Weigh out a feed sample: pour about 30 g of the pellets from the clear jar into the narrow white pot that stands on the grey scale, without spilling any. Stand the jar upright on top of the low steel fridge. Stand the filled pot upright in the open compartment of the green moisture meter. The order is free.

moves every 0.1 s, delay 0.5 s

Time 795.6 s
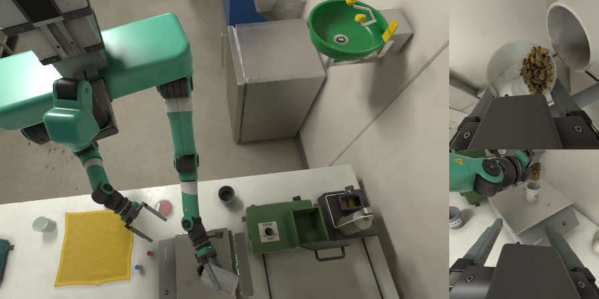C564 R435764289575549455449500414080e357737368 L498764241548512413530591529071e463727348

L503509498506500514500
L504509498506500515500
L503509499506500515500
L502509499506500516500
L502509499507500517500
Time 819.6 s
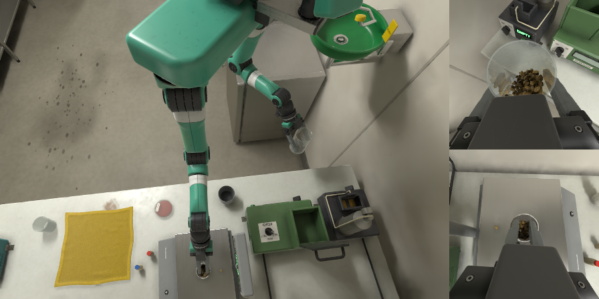C564 R479776252502580440400500497018e475712348 L587762381547573451428500431071e516710455

R542524497508487501500
R529535503513491502500
R515539508516494503500
R504535508516497504500
R500528506514499504500
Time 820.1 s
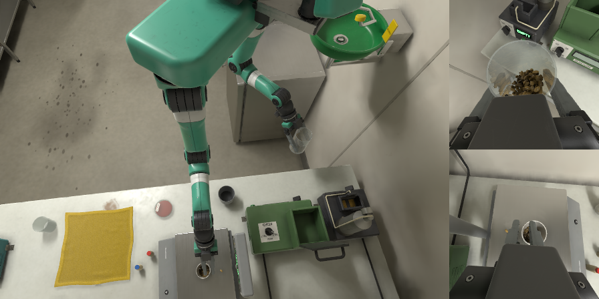C564 R487771251508578438401500488018e475712349 L587762381548573451428500431071e516710455

R499519503510500503500
R499513501507500502500
hold
hold
hold
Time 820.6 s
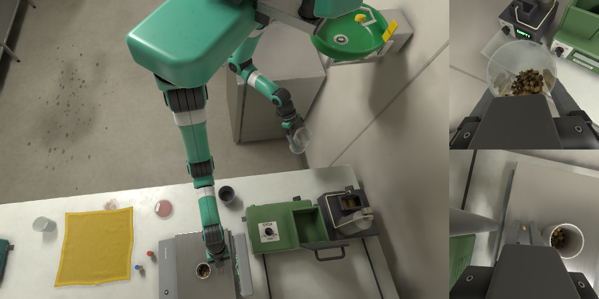C564 R497786252510589456403500477018e478710336 L587762381547573451428500431071e516710455

R500500500500500500497
hold
hold
R500500500500500500497
hold
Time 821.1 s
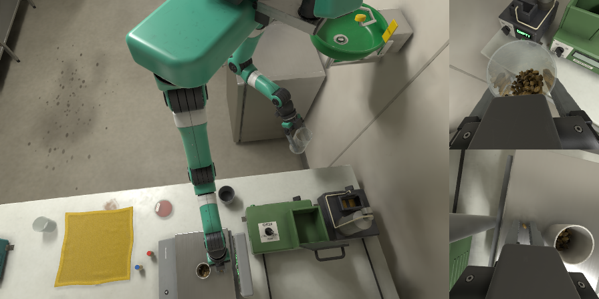C564 R496790253508593464403500477018e480707329 L587762381547573451428500431071e516710455

R500500500500500500497
hold
hold
hold
hold
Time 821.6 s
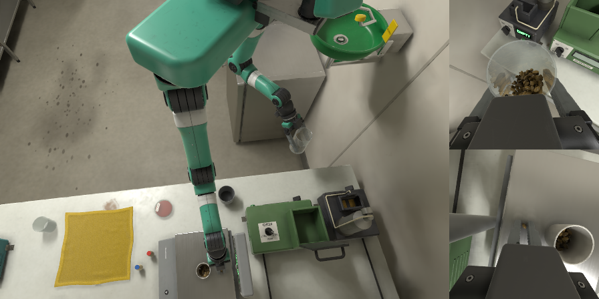C564 R496790253508593464403500477012e480707329 L587762381547573451428500431071e516710455

R500493500497500499500
R500485499493500498503
R499476496489501497503
R497469492486502497503
R490463489484504497497
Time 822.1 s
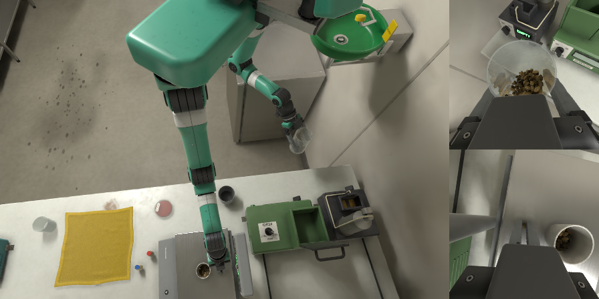C564 R496790253508593464403500477008e480707329 L587762381547573451428500431071e516710455

R481461490483506497500
R468467497486508498500
R460478505491509498500
R463494509497507499500
R472506508501505500500
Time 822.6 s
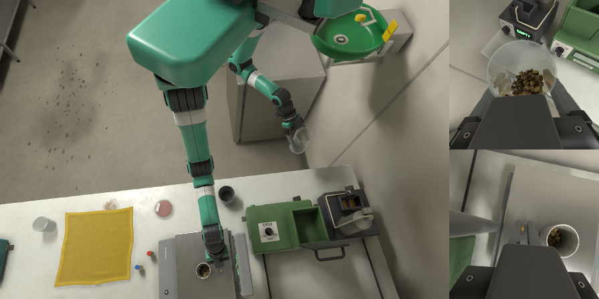C564 R496781251511587451402500479005e478710337 L587762381547573451428500431071e516710455

R485514504503503501500
R493515502
R499511501
hold
hold
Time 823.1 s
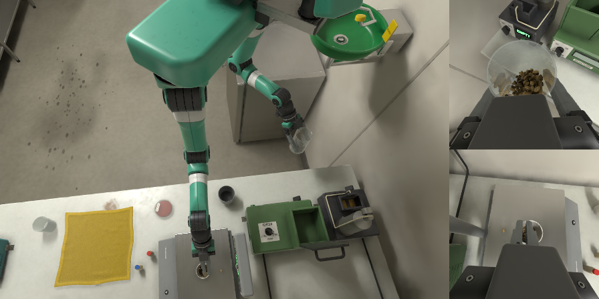C564 R482771251507578438401500489005e475712349 L587762381547573451428500431071e516710455

hold
R502491500499499500510
R507483499498497499511
R521483497498494499500
R536492495499492499500
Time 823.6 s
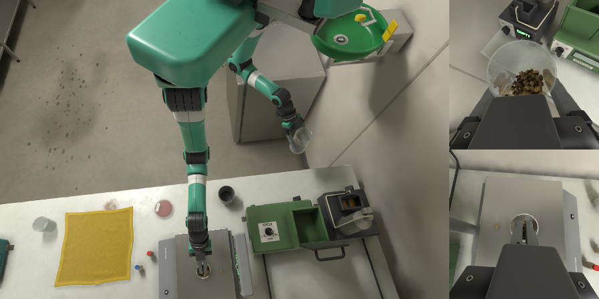C564 R479776252505580440400500491005e474712349 L587762381547573451428500431071e516710455

R543509495503491499500
R540526497508491500500
R527536502513494502500
R514539506516496504500
R504534507516499505500
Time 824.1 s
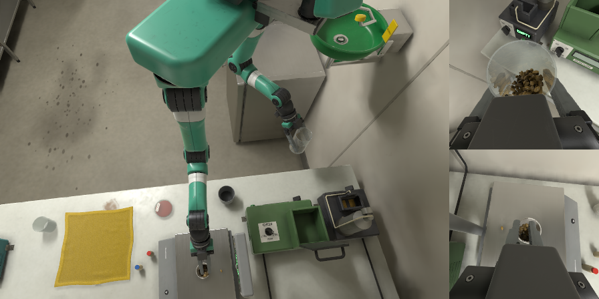C564 R483771252508578439401500487016e474713350 L587762381548573451428500431071e516710455

R500527505514500504500
R500518503510500503500
R500512501506500502500
R500506500503500501500
hold
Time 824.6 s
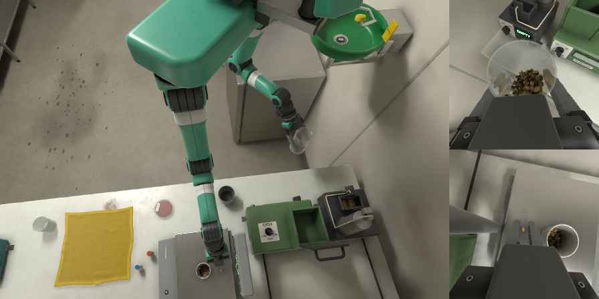C564 R497784252512587453403501477016e478711339 L587762381547573451428500431071e516710455

hold
R500500501500500500497
hold
hold
R500500500500500500497
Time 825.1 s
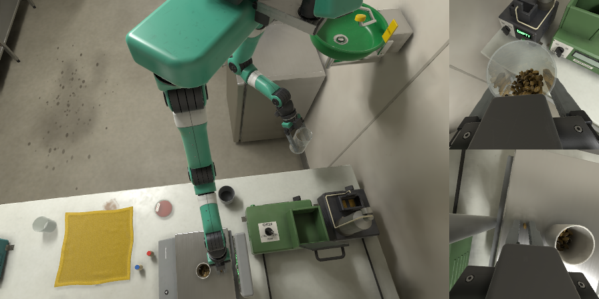C564 R497790253508593463403500477016e480707329 L587762381547573451428500431071e516710455

hold
R500500500500500500497
hold
hold
hold
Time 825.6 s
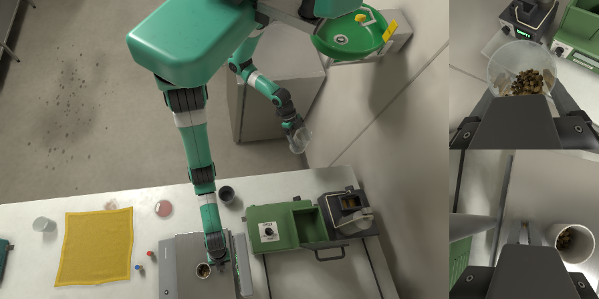C564 R497790253508593463403500477010e480707329 L587762381547573451428500431071e516710455

hold
hold
hold
hold
hold
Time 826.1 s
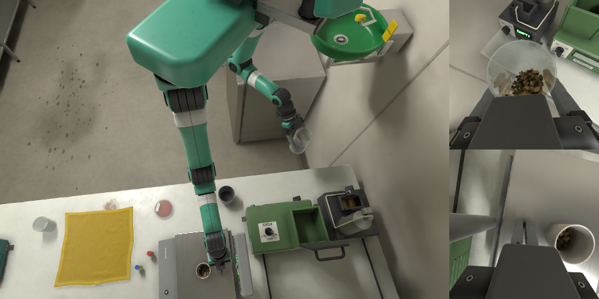C564 R496790253508593463403500477004e480707329 L587762381547573451428500431071e516710455

hold
hold
hold
hold
R500493499497500499500
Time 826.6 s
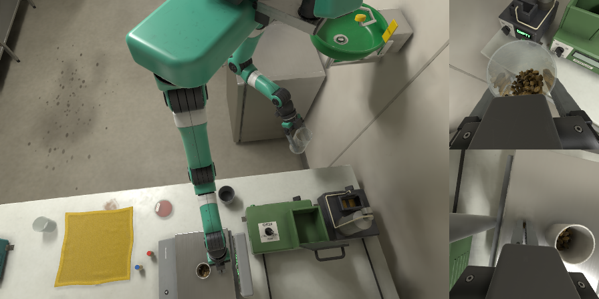C564 R496790253508593464403500477004e480707329 L587762381547573451428500431071e516710455

R500485498494500498500
R498475494489500497500
R495468489486500496500
R487463485484502496500
R478461486483504496500
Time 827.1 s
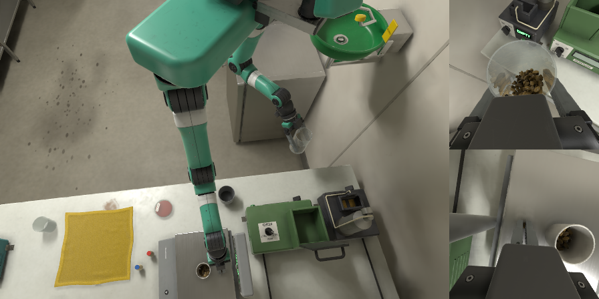C564 R496790253508593463403500477004e480707329 L587762381547573451428500431071e516710455

R467467496487508498500
R461478508492510499500
R465494513497509500500
R475507512500507500500
R487514507502504501500
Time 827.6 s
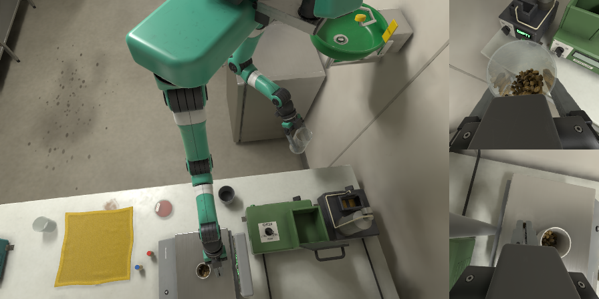C564 R494778249512584447402501479004e477710339 L587762381547573451428500431071e516710455

R494515503
R498510501
R500505500501500500500
R500502500
hold
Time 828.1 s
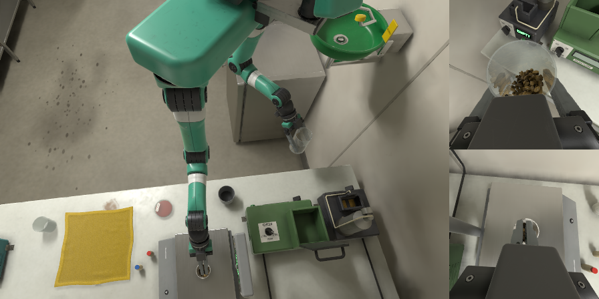C564 R480772252506579439400501490004e474712349 L587762381547573451428500431071e516710455

R500500500
hold
hold
hold
hold
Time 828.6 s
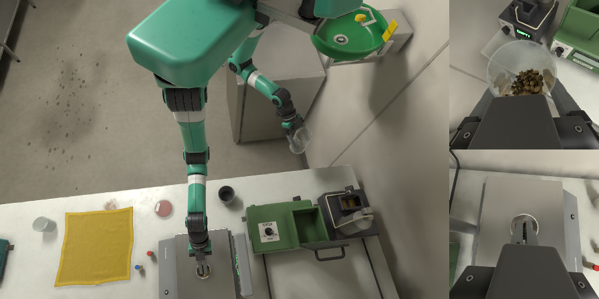C564 R479776252505580440400500491004e474712349 L587762381547573451428500431071e516710455

R500500500500500500514
hold
hold
hold
R500498501500500500504
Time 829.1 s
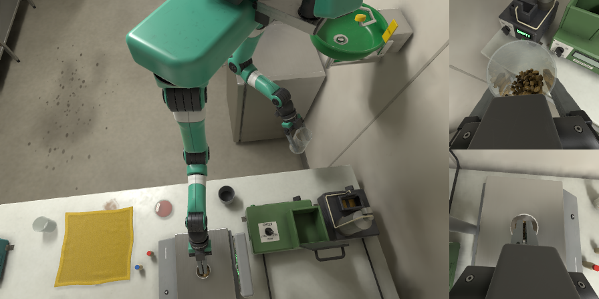C564 R479776252505580440400500491004e474712349 L587762381547573451428500431071e516710455

R500491503
R500485507499501500535
R499486514498502500500
R499491520497502500540
R499495521496502500530
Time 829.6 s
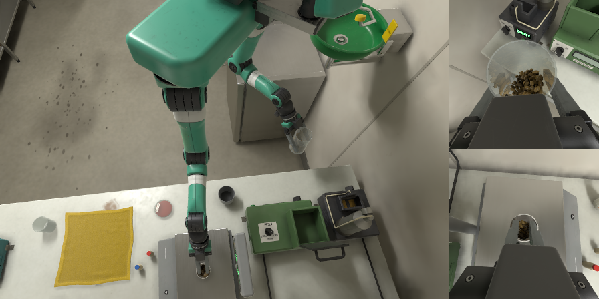C564 R479776252505580440400500491022e474712349 L587762381547573451428500431071e516710455

R499497518496502500500
hold
R500500504
hold
hold
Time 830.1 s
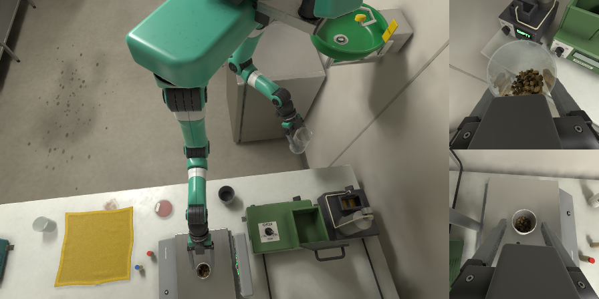C564 R479771258504578438400500493072e474713355 L587762381548573451428500431071e516710455

hold
R500508494
R501516487501500500496
R501523480
R501526479
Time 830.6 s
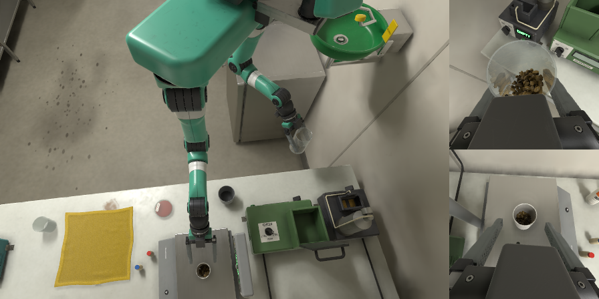C564 R479770261503576436400500495080e474713361 L587762381547573451428500431071e516710455

R501526479501500500497
R501524481
R501519484501500500496
R501514489
R500507494
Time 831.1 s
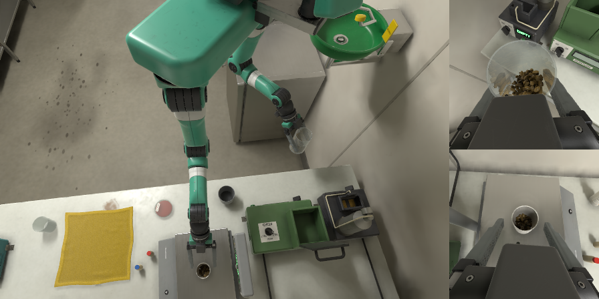C564 R479776256503577436400500495076e474713356 L587762381547573451428500431071e516710455

R500503498
hold
R500500500500500500497
hold
R500500500500500500497
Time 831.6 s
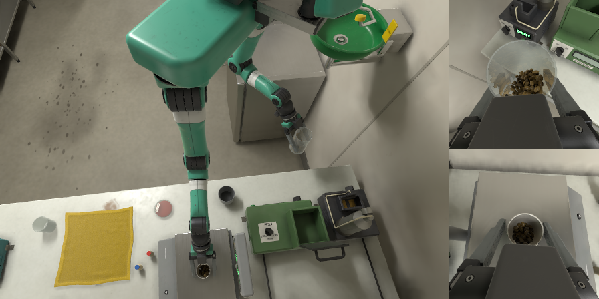C564 R479785249503578437400500495069e475712344 L587762381547573451428500431071e516710455

hold
R500500500500500500497
hold
R500500500500500500497
hold
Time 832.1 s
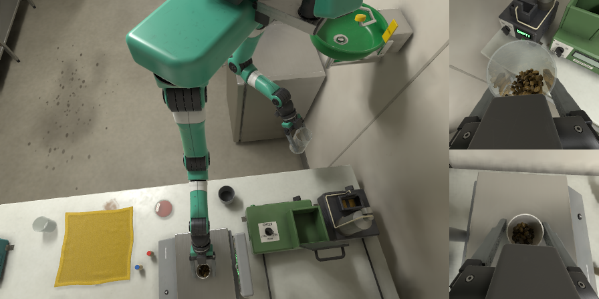C564 R479786249503578437400500495063e475711343 L587762381547573451428500431071e516710455

R500500500500500500497
hold
R500500500500500500497
hold
R500500500500500500497
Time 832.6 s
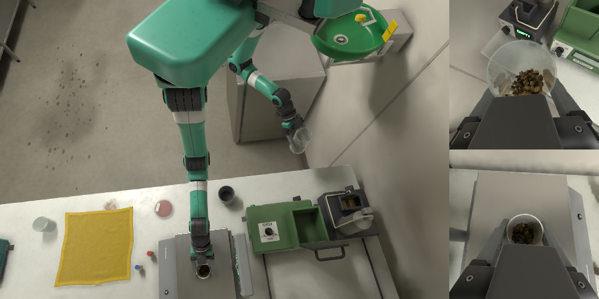C564 R479786249503578437400500495057e475711343 L587762381547573451428500431071e516710455

R500500500500500500497
R500500500500500500497
R500500500500500500497
R500500500500500500497
R500500500500500500497
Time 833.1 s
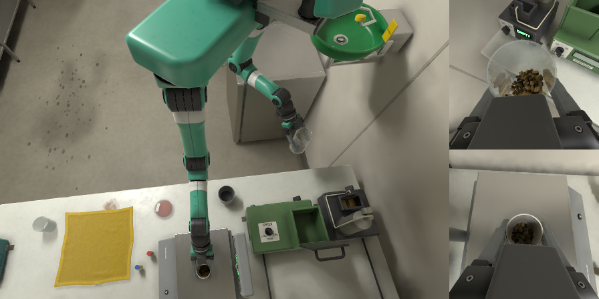C564 R479786249503578437400500495054e475711343 L587762381547573451428500431071e516710455

R500498500500500500497
R501489501500500500497
R503478504499499499497
R510467515497495499497
R519461526495490498497
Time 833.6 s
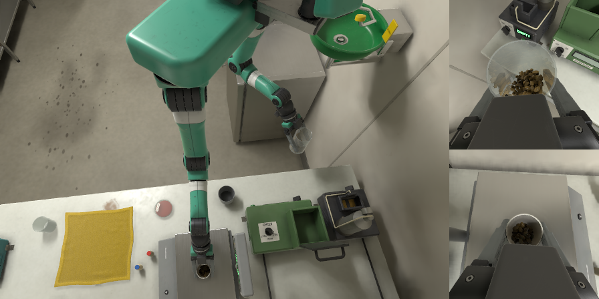C564 R479786249503578437400500495054e475711343 L587762381547573451428500431071e516710455

R529461536493486498497
R536465539492484497497
R543472540491483497497
R548478539491482497497
R553483538491481496497
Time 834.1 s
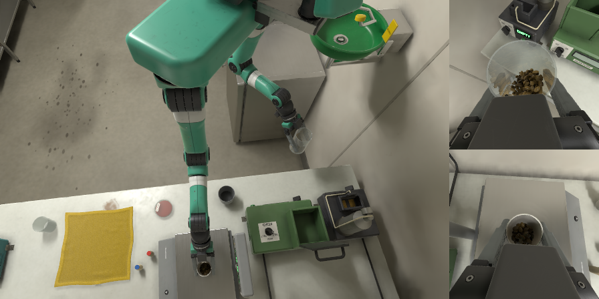C564 R481777252506576436400500491054e475712348 L587762381548573451428500431071e516710455

R556486536492480496497
R558487534493479496497
R560486531494479495497
R561485527495478495497
R562484524496478495500
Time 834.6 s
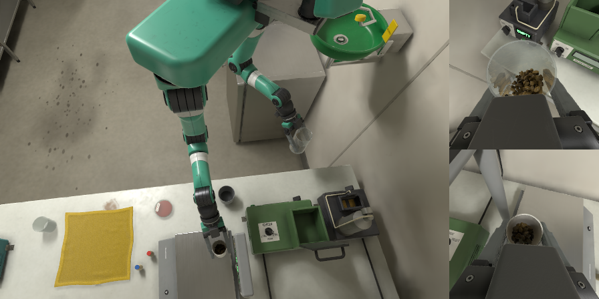C564 R499764269525568431405501467054e472712369 L587762381548573451428500431071e516710455

R563482522496478496497
R564481520497477496497
R564481519497477497497
R564481517498477497497
R564481517498477498497
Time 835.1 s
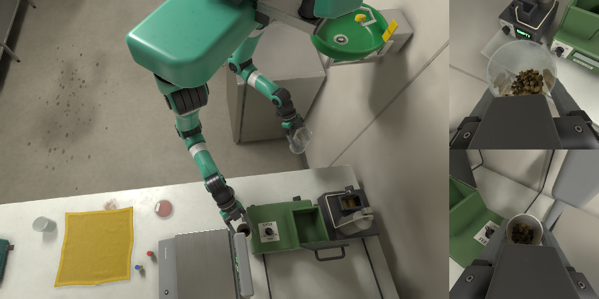C564 R524758283550559436420502440054e465710375 L587762381548573451428500431071e516710455

R564482516498477499497
R562482516498477499497
R558483515498479499497
R546486512499483499500
R533490509499488500500
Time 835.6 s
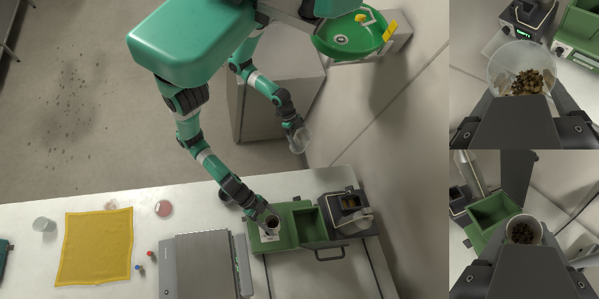C564 R552750291571554454445502417054e467712366 L587762381548573451428500431071e516710455

R517494505500493500500
R507497503
hold
hold
hold
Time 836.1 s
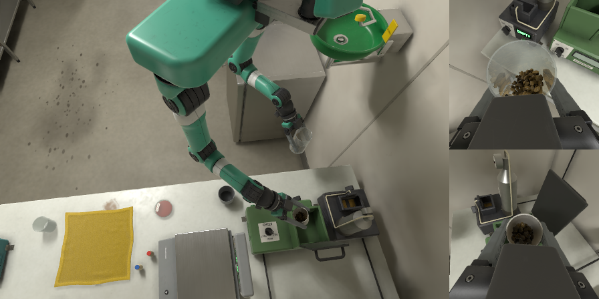C564 R576743297582552476472500404054e479713353 L587762381548573451428500431071e516710455

R500500499500500500497
hold
R500503499e500503500 L500503500e500503500
R500511500e500511500 L500510500e500511500
R500520500e500519500 L500520500e500519500
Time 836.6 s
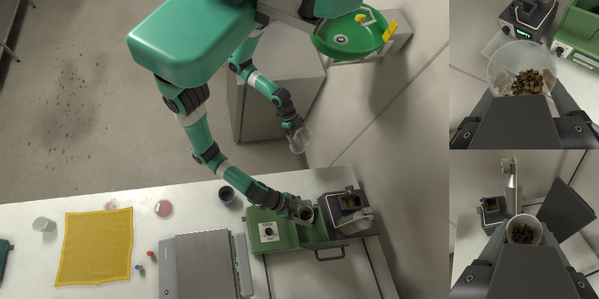C564 R579741298583552480476500403054e482712351 L587762381547573451428500431071e516710455

R500527500e500524501 L500527500e500524500
R500529500e500525500 L500529500e500525500
R500527500e500525500 L500526500e500525500
R500520500e500525500 L500519500e499525501
L500510500
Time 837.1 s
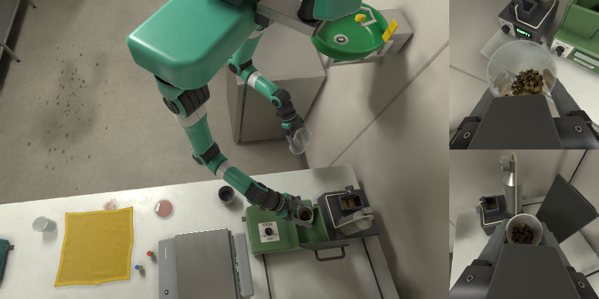C564 R579744298583552480476500403054e482713350 L587764381547573451428500431071e516711455

hold
hold
hold
hold
R502501500
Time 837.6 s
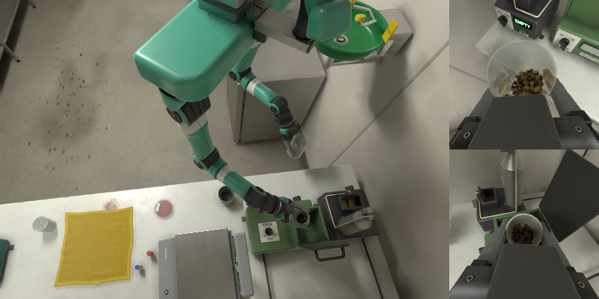C564 R579755298583552480476500403054e482724351 L587775381548573451428500431071e516722455

R511501498500499501500
R523502495500499502500
R537506491501497507500
R543514490502496511500
R532527492503497514500
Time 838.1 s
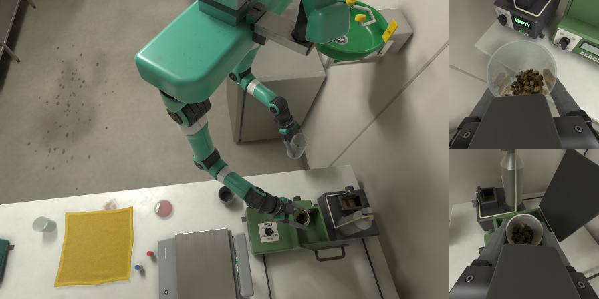C564 R579755298583552480476500403054e482726350 L587775381547573451428500431071e516724455

R515540496503499516500
R501546500503500516500
R498545500503500514500
R498541500502500511500
R498536500501500508500
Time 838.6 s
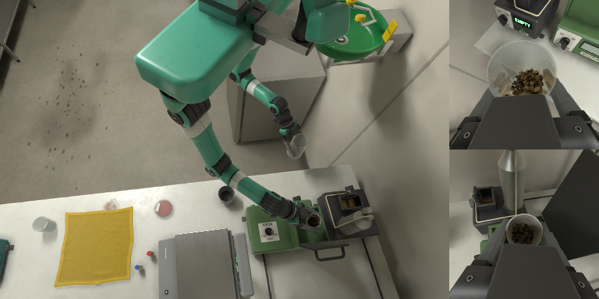C564 R592759295579559484480500402054e493723343 L587775381548573451428500431071e516724455

R498530500501500505500
R499524500501500503500
R499519500
R500514500500500501500
R500508500
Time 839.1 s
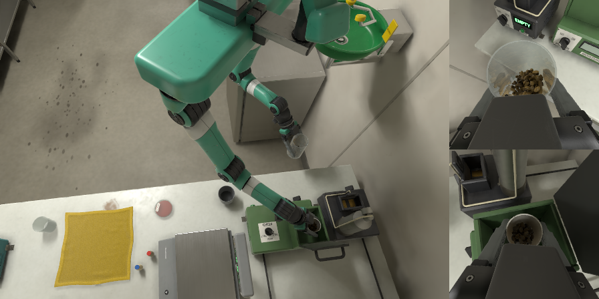C564 R594778294565575487481500402054e504717336 L587775381548573451428500431071e516724455

R500504500
hold
hold
hold
R498503501500500501513
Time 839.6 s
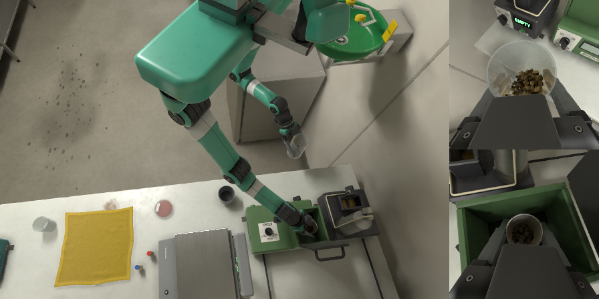C564 R594787294562577488481500402055e509713333 L587775381547573451428500431071e516724455

hold
hold
hold
R501499500
R501491500500500499500
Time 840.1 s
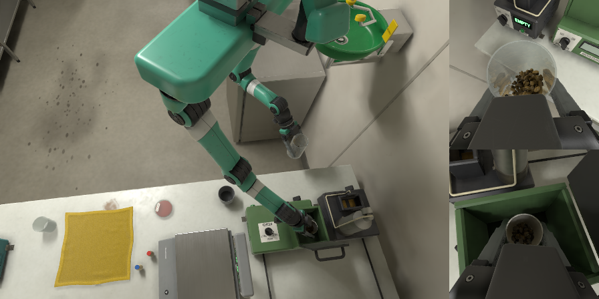C564 R594787294562577488481500402054e510713333 L587776381547573451428500431071e516724455

R501480500499500497500
R500468500499501495500
R498459501498501494500
R488458506496503491500
R475461513494504487500
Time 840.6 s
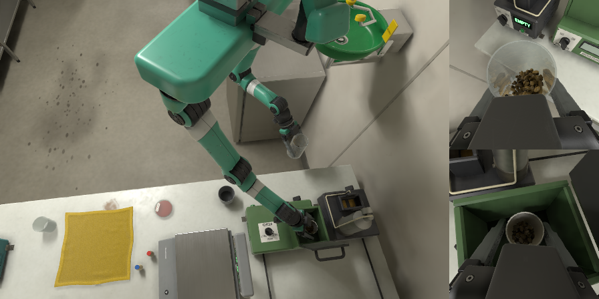C564 R593788294562578488481500402067e510713333 L587776381547573451428500431071e516724455

R461470522494506486500
R452477527496506488513
R449490531499507494500
R448503534501509500500
R454519535504510505500
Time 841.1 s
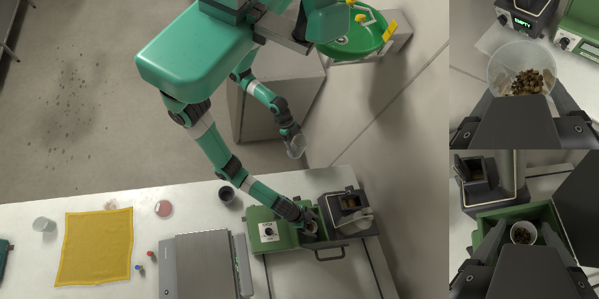C564 R591773295568571484479498402067e502719338 L587775381547573451428500431071e516724455

R460531534506511509500
R471533527506509510500
R480527519505506508500
R489517510503503505500
R495508504502501503500
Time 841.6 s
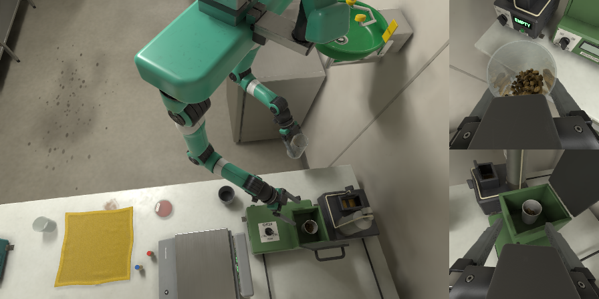C564 R570767308572563473467497406080e476727356 L587776381547573451428500431071e516724455

hold
hold
hold
B500501501
B498506506
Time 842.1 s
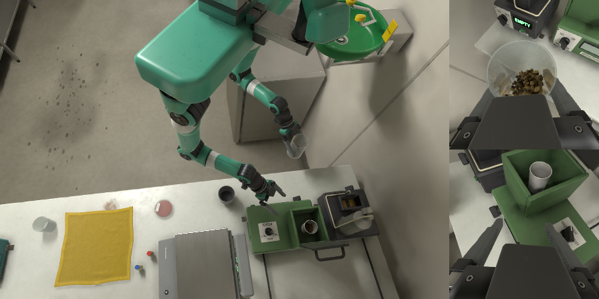C564 R559778318562573471457500410080e467726361 L587776381547573451428500431071e516724455

B495514515
B492524524
B489532532
B485539540
B482546547
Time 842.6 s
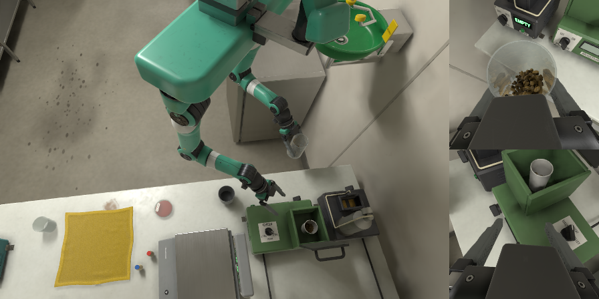C564 R560778318561574471458500409080e467726361 L587776382548573451428500431071e516724456

B480552553
B478557558
B477560562
B475563566
B474565568
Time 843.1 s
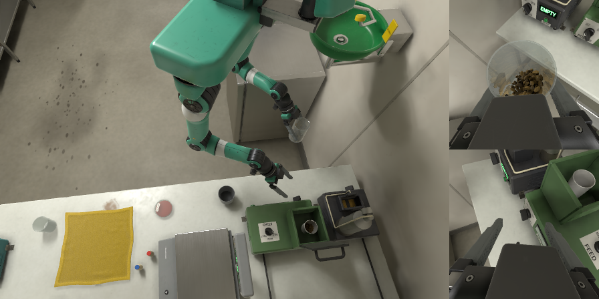C564 R572778341564574478468500405080e474726372 L592776408553573457436500423071e514724471

B474565568
B474565567
B474563566
B476561563
B478557559
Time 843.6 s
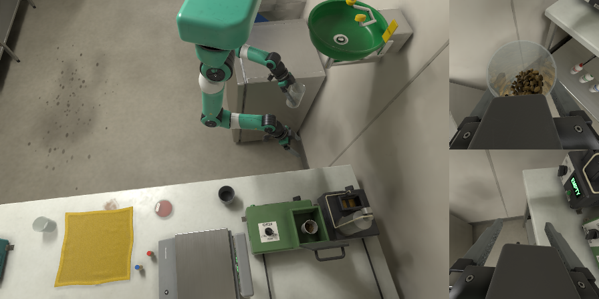C564 R589778393567574493491500400080e486726399 L594775462561573470455500410071e503724504

B480552554
B482547548
B485540541
B488533534
B491525526
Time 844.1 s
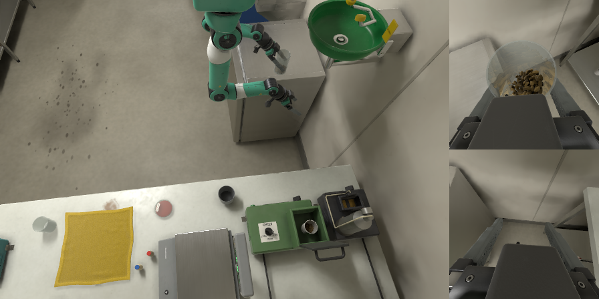C564 R593778450567574510515500401080e492726432 L581776518567573485479500402071e483724537

B494517517
B497508508
hold
hold
hold
